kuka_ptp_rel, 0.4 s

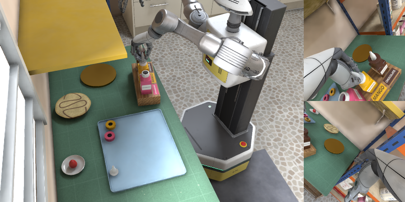R joints 83 119 -48 112 -70 81 -158, 407 -419 1064, 0 0 -100, 100 0 0, 104, tips 9 -10 133, 25 112 135, 7 113 135, -11 113 131. L joints 123 52 -84 122 91 -59 67, 522 -57 1014, 0 0 -100, -80 60 0, 13, tips 15 -31 134, 25 -60 136, 6 -60 135, -11 -55 131. Torso joints 481. Base. Camera 960 938 1815, -31 -63 -71, -90 44 0

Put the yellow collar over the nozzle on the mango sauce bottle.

R: PTP_REL {A1 -0.01, A2 -0.21, A3 0.10, A4 -0.05, A5 -0.12, A6 0.13, A7 0.13}
L: PTP_REL {A1 2.22, A2 0.27, A3 1.72, A4 -4.51, A5 4.73, A6 -3.89, A7 -1.86}
L: GRIP(38.4)
L: SET_thumb({thumb_x -1.3, thumb_y 10.2, thumb_z -0.1})
L: SET_index({index_x 0.0, index_y -17.5, index_z 0.0})
L: SET_middle({middle_x 0.0, middle_y -15.7, middle_z 0.0})
L: SET_ring({ring_x 0.0, ring_y -19.3, ring_z -0.1})
